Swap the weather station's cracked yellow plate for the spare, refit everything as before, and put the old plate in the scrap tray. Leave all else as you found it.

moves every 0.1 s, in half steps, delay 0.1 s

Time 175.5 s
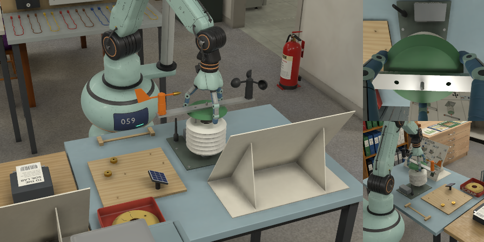C529 R523697619497600500599503484128t500426648i562535647m439534647e472586669

R499506502i470480501
R500506500
R500506500
hold
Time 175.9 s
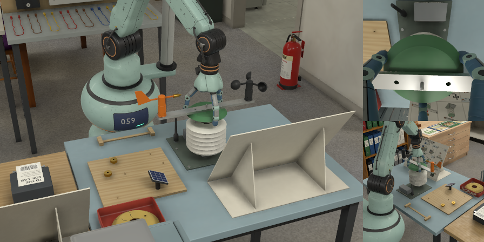C529 R523699619497600500599503484128t500426648i562535647m438534647e473586668

hold
hold
R500504500
R500510500
R500512500
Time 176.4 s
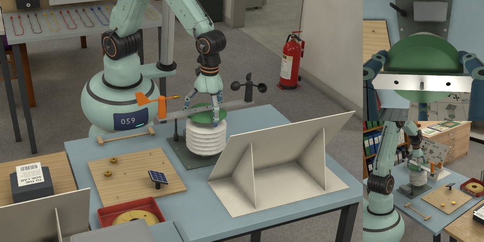C529 R523700619497600500599503485128t500426648i562534647m438533647e473587668

R500510500
hold
hold
hold
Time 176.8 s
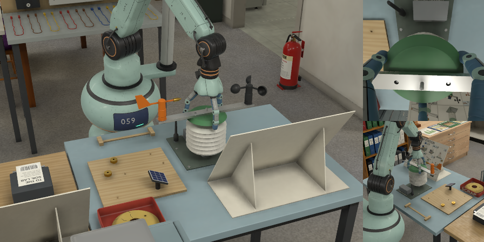C529 R523702619497600500599503484128t500426648i562534647m438533647e474587667

R500506500
R500514500
R500516500
R500514500
hold
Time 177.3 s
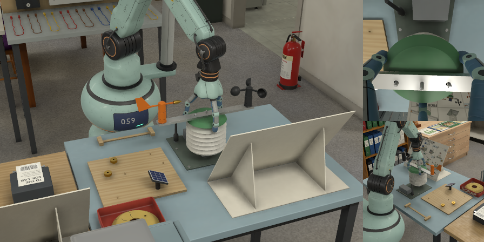C529 R523705619496600500599503484128t500426648i562534647m438533647e475588666

Rt500523503i471480502m530481501
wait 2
R500502500t500512502i485490502m515490502
Rt500501500i499500500m500501500
Rt500498500i502501500m498501500
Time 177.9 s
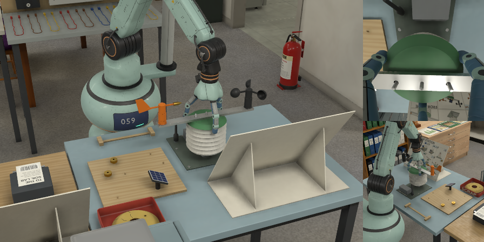C529 R523706619496600500599503484128t500425647i562534647m438533647e476589666

Rt500497500i503502500m496502500
Rt500496500i505503500m495504500
Ri505504500m495504500
Rt500499500i503503500m497504500
hold
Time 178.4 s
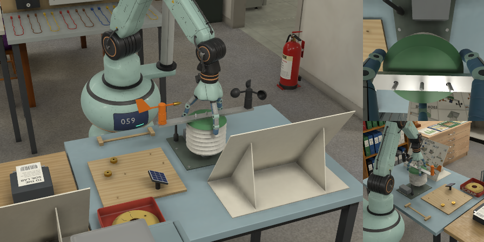C529 R523706619497600500599503484142t500419647i569539647m431538647e476589666

R500494500m500501500
R500486500
R500474500
R500458500
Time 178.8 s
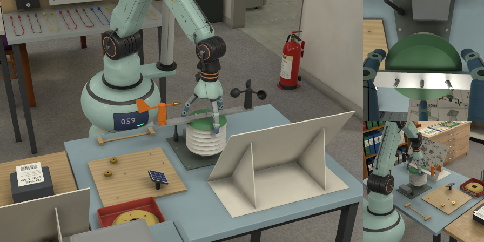C529 R523704619497600500599503484142t500420647i570540647m431540647e475588666

R500456500
R501468502
R500482500
R500492500
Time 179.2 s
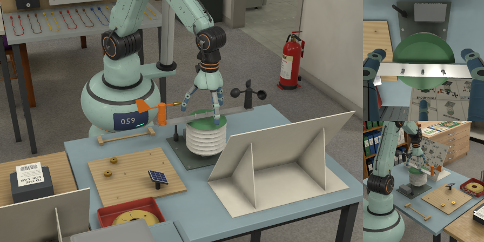C529 R523696619497600500599503485142t500420647i570540647m431540647e472586669

hold
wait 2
R500494500t500511500i490495500m510495500
R500486500t500512500
R496476499500502500500t500510499i491495499m509495499
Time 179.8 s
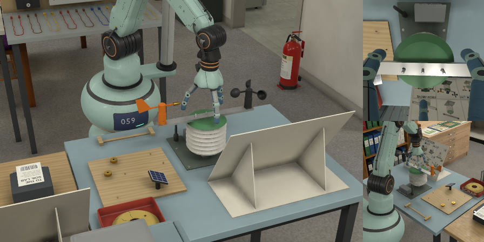C529 R523695619497600500599503484139t500422647i567539647m433539647e472585670

R489466497500506500500t500506499i492495499m508495499
R470462496500510500500t500505500i491495500m509495500
R450462493500512500500t500505500i490494500m510494500
R434462487499512498500t500506500i490494500m510494500
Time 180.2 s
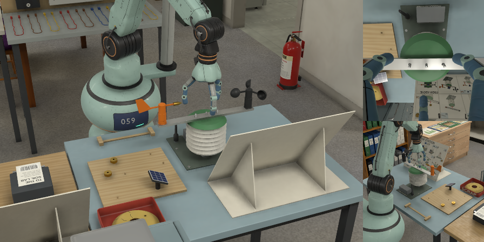C529 R520688619497600500598503480112t500434647i555531647m446532647e468583672

R427466483499512498500t500508500i490494500m510494500
R422468483500512500500t500508500i490494500m510494500
R424468480501512502500t500508500i490494500m510494500
R423468478501510502500t500508500i490494500m510494500
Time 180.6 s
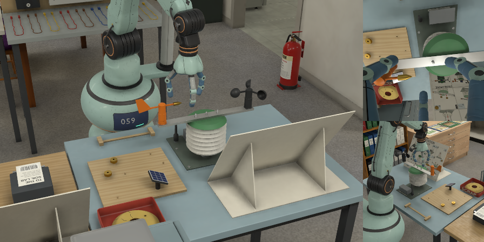C529 R504681615498600500596502471088t500443647i543525647m457525647e459579678

R423470476498510501500t500509500i489494500m511494500
R423472476498510501500t500510500i489494500m511494500
R423474476501510502500t500512500i489494500m511494500
R422474474501510502500t500512500i495497500m505497500
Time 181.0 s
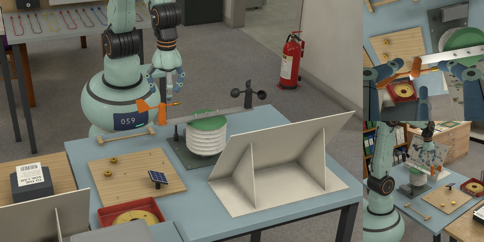C529 R488674610499600500593501464062t500454647i531518647m469518647e453577682

R423478472500510500500t500512500i495497500m505497500
R423482472500510500500t500512500i497498500
R421486470499510502500t500503499i494497498m506496498
R422492466499510502500t500509497i486492494m514492494
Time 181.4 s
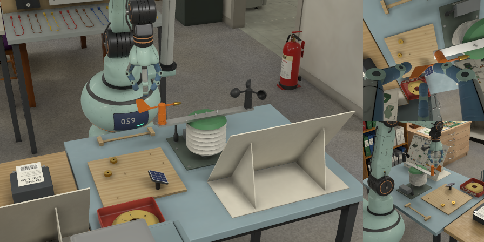C529 R470669604500600501590501457041t500469647i524514647m476514647e451576683

R424502465500510500500t500504499i496498499m504498499
R426518465500512500500t500512497i490494496m510494496
R432534465499512502500t500500502i507504503m492504503
R443550468499510502500
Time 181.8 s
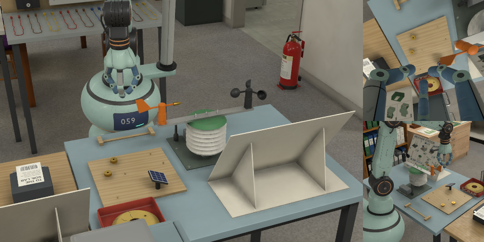C529 R454670597500600500586500450023t500476645i515509644m485509644e449578678

R456564471498510501500t500495502
R468574476498508501500
R476580482500506500500
R484584488500506500500
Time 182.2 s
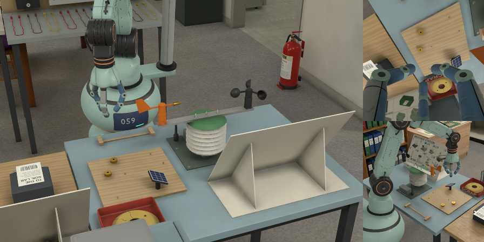C529 R444683590500600500582500443034t500474646i521512646m478512646e447581668

R489584491498506501500
R493582491498504501500
R496584495498504501500
R496584495
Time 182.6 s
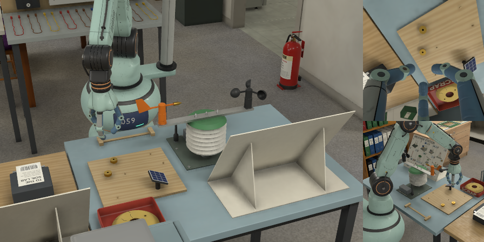C529 R441701588500600500580500440035t500474646i522513646m478512646e446587657

R497582497500502500500
R499578498500504500500
R499572498
R500560500
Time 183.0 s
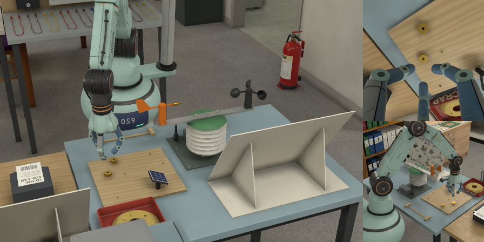C529 R440720587500600501579500438035t500474646i522513646m478513646e446594647

R500544500
R500530500
R500518500
R501508502
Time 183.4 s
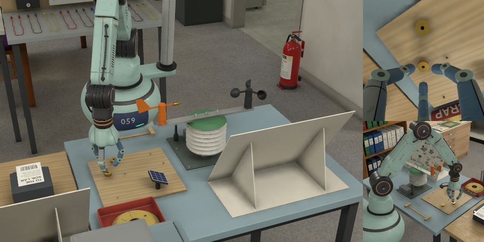C529 R440730587500600500578500438035t500474646i522513646m478513646e446599641

hold
R500500500
hold
R500502500
R500512500
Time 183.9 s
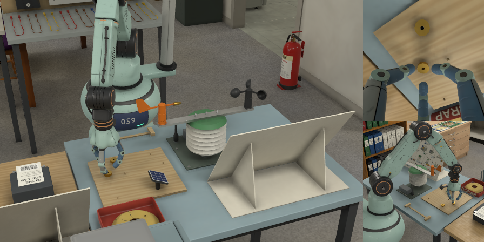C529 R440731587500600500578500438035t500474646i522513646m478513646e446600641

R500524500
R499528498
R500526500
R500516500
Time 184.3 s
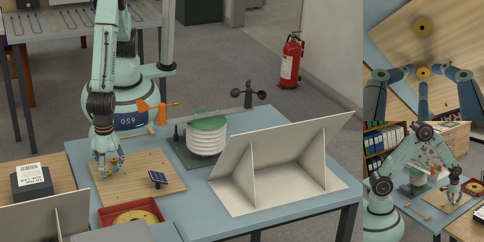C529 R440736587500600500578500438035t500474646i522513646m478513646e446602638

hold
hold
Rt500506500i496497500m505498500
Rt500512500i490494500m510495500
Rt500507500i495497500m506497500
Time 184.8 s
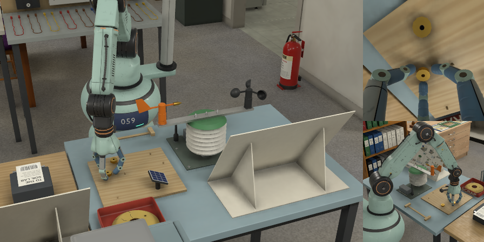C529 R440737587500600500578500438031t500477646i520511646m479512647e445603637

Rt500504499i494497498m506497498
Rt500505496i491495495m509495495
Rt500508496i489494494m511494494
R500498500m510494495
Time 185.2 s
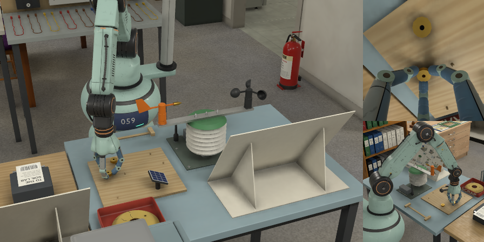C529 R440737587500600500578500438021t500482646i516509646m484509646e445603637

R500486500t500507497
R502468506m509495496
R509444524
R519424546i490494495
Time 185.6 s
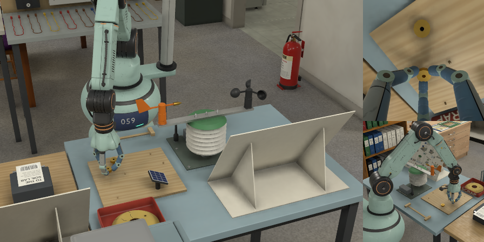C529 R441732588500600500578500438020t500482646i516509646m484509646e446601639

R536418569
R549420584
R561424589
R570426586
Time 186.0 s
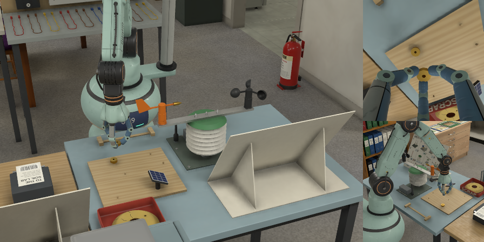C529 R449715604500600499578500438020t500482646i516509646m484509646e449587657

R580428583
R586430577
R594430569
R599434557
